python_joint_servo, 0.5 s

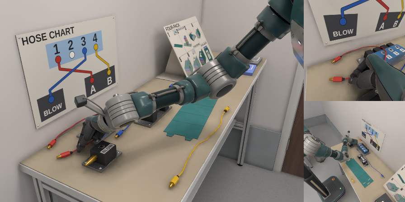R joints 35 6 -57 73 -15 -77 125, 635 29 19, 46 29 -84, 53 -85 0, 0, tips 16 39 126, 16 53 126, 6 45 63, -10 43 56, -22 42 51. Torso joints 819. Base. Camera 231 612 488, 26 -87 -43, -96 -29 0
arm.servo_j([0.609, 0.101, -0.997, 1.269, -0.266, -1.337, 2.189])
arm.gripper.move(0.000)
arm.move_thumb(0.016, 0.039, 0.126)
arm.move_index(0.016, 0.053, 0.126)
arm.move_middle(0.006, 0.045, 0.063)
arm.move_ring(-0.010, 0.043, 0.056)
arm.move_little(-0.022, 0.042, 0.051)
torso.move(0.819)
base.move(0.000, 0.000, 0.000)

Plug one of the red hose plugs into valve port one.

arm.servo_j([0.608, 0.102, -0.997, 1.270, -0.267, -1.336, 2.190])
arm.gripper.move(0.017)
arm.move_thumb(0.015, 0.024, 0.124)
arm.move_index(0.015, 0.069, 0.125)
arm.move_middle(0.006, 0.044, 0.074)
arm.move_ring(-0.010, 0.040, 0.065)
arm.move_little(-0.021, 0.039, 0.059)
